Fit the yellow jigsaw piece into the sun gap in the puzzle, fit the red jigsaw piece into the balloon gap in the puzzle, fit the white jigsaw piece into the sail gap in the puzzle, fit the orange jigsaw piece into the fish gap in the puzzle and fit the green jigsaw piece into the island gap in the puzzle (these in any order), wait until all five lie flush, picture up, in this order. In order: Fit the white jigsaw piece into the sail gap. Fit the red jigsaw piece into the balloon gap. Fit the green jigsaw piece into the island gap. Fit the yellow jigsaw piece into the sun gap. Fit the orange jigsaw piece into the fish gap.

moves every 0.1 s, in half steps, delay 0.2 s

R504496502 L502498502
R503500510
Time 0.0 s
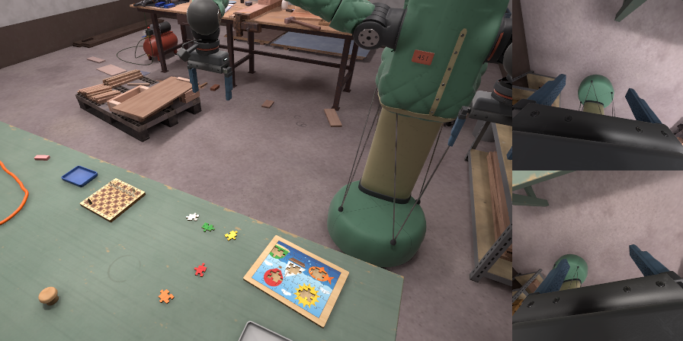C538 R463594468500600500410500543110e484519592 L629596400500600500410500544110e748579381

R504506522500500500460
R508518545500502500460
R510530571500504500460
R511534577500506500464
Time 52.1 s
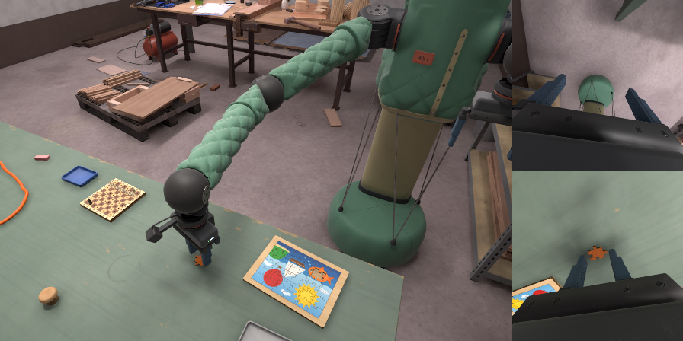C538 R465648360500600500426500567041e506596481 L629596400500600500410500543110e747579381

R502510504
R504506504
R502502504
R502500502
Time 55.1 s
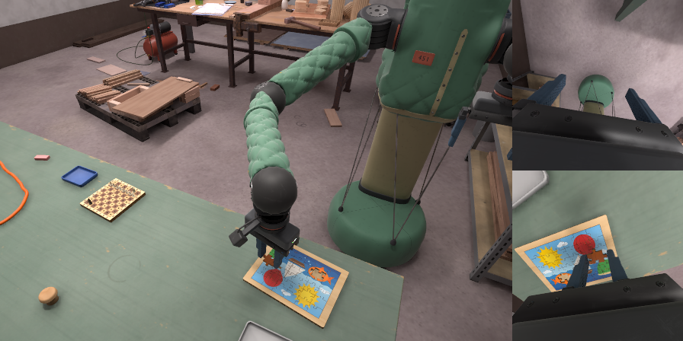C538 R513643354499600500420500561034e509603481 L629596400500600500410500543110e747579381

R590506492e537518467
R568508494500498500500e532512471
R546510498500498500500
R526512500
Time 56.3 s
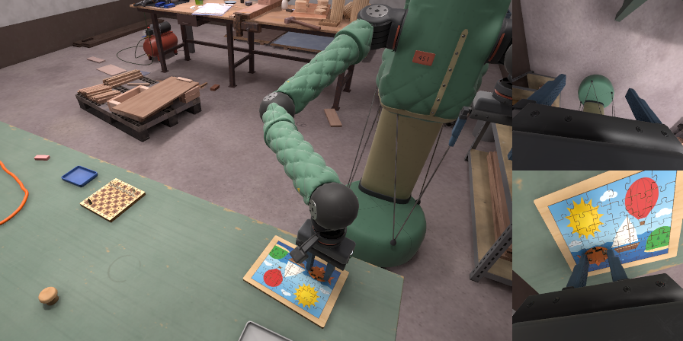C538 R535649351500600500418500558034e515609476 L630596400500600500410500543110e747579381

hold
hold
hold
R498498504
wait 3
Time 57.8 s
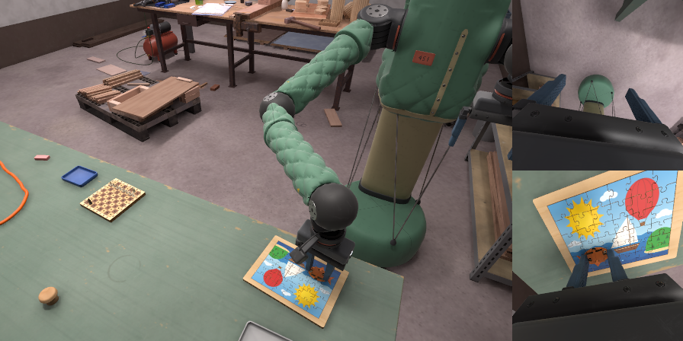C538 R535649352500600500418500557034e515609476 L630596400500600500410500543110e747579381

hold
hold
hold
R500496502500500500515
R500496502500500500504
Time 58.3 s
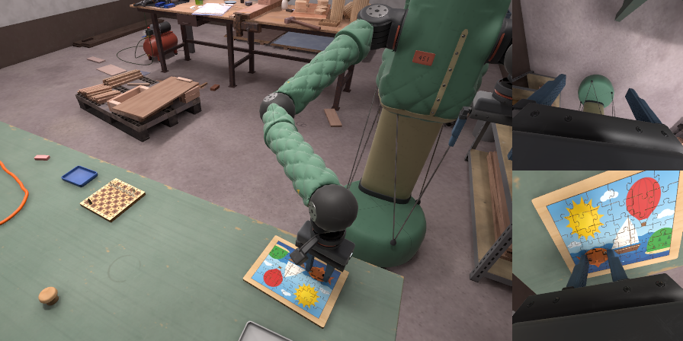C538 R535650351500600500418500557034e515609476 L630596400500600500410500543110e747579381

hold
R500496504500500500497
hold
hold
R498498502500500500497
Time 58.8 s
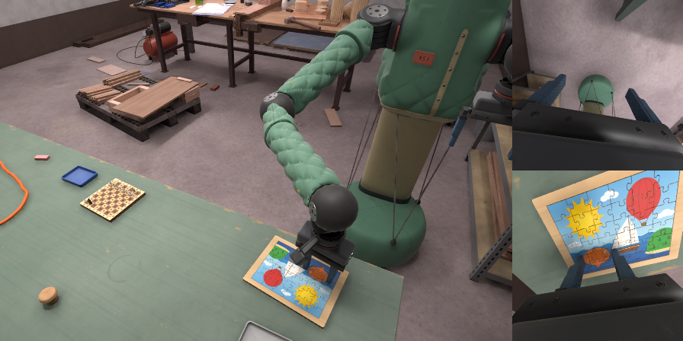C538 R535650352500600500418500557049e515609476 L630596400500600500410500543110e747579381

R498498502500500500497
hold
hold
R500496502498500500497
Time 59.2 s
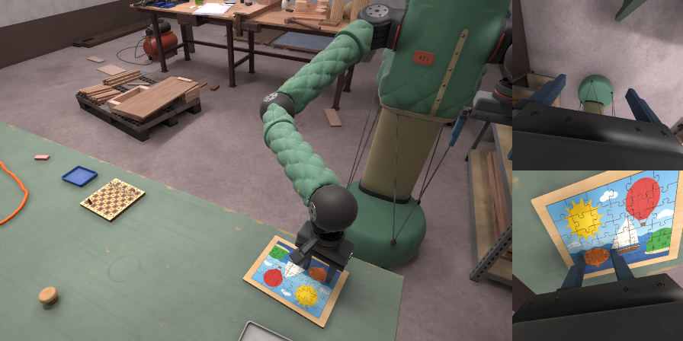C538 R535650351500600500418500557038e515609476 L630596400500600500410500543110e747579381

hold
hold
hold
hold
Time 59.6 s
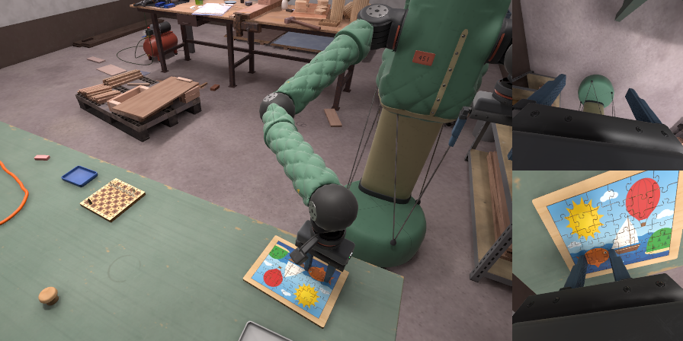C538 R535650351500600500418500557040e515609476 L630596400500600500410500543110e747579381

hold
R500486504
R500470504500500500540
R503446510
R506428518
R507414532
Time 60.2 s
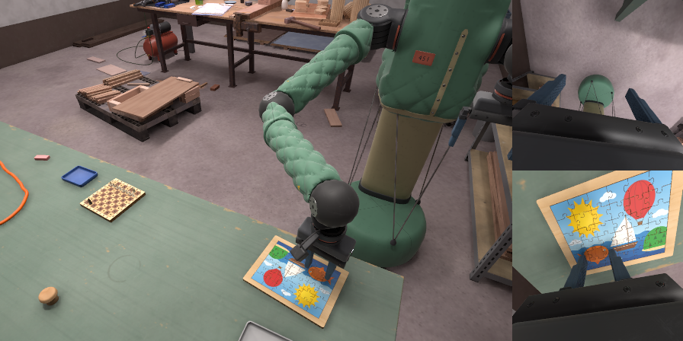C538 R535644352500600500418500557059e514607476 L630596400500600500410500543110e747579381

R510412545e479468510
R516420561e460448526
R519428575e447430539
R520444583e452446543
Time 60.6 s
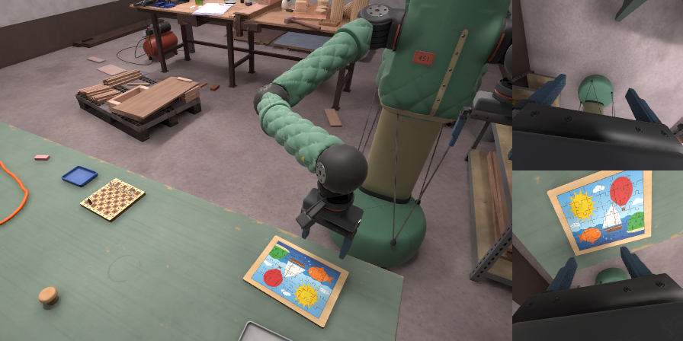C538 R538627361499600499418500557080e507599481 L630596400500600500410500543110e747579381

R520458583e458452542
R518476567e471470533
R512482547e484486520
R509492529
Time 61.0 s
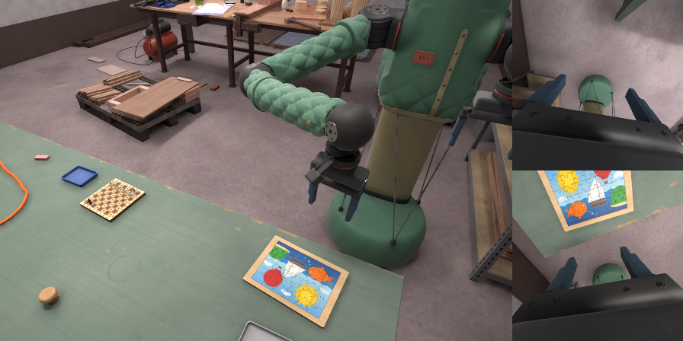C538 R542618376499600499418500557080e496588492 L630596400500600500410500543110e747579381

R506494518
hold
R502496504
hold
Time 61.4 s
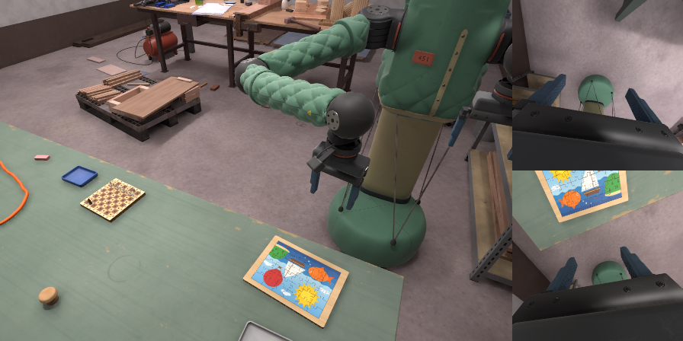C538 R543617380500600500418500557080e494588495 L629596400500600500410500543110e747579381

hold
hold
hold
hold
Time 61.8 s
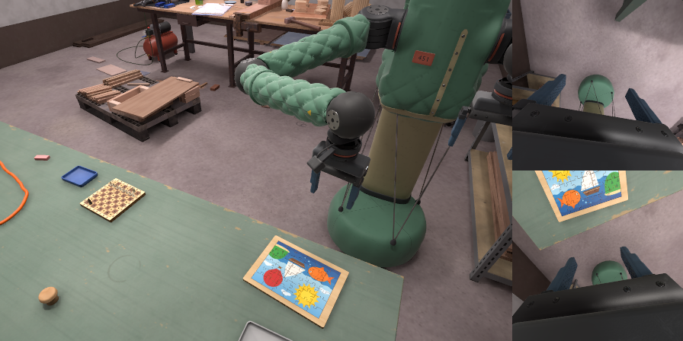C538 R543617380500600500418500557080e494588495 L629596400500600500410500544110e747579381

hold
hold
hold
hold
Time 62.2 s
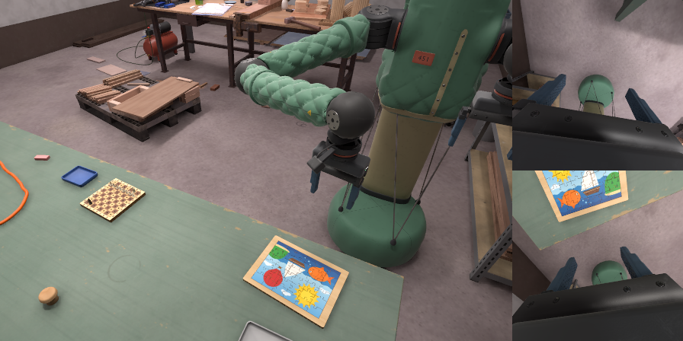C538 R543617380500600500418500557080e494588495 L629596400500600500410500543110e747579381

hold
hold
hold
hold
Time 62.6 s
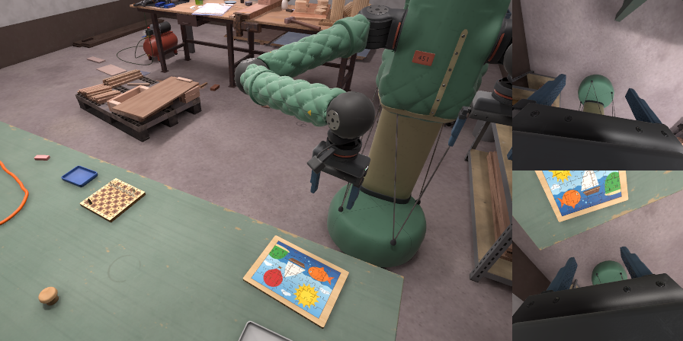C538 R543617380500600500418500557080e494588495 L629596400500600500410500543110e747579381

hold
hold
hold
hold
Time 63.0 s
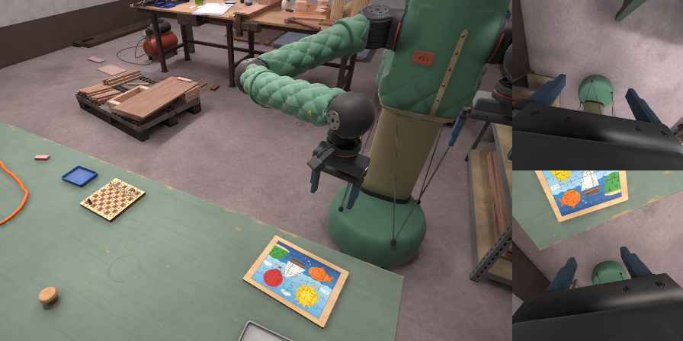C538 R543617380500600500418500557080e494588495 L629596400500600500410500543110e747579381

hold
hold
hold
hold
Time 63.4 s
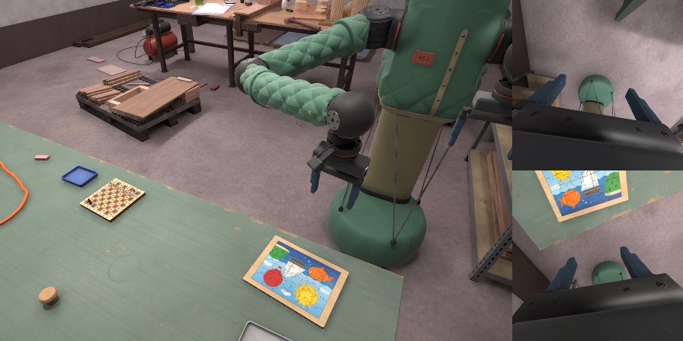C538 R543617380500600500418500557080e494588495 L629596400500600500410500543110e747579381

done
